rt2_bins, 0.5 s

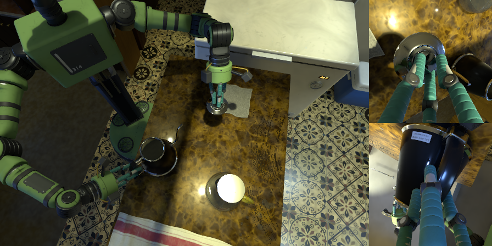R 561 -40 1089, -11 81 -58, -43 -56 -71, 34. L 527 347 1184, 45 -22 -87, 77 -40 50, 17. Camera 772 89 1831, -34 16 -93, 52 86 -4

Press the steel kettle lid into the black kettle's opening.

0 128 128 128 128 128 128 254 103 60 146 128 130 100 254
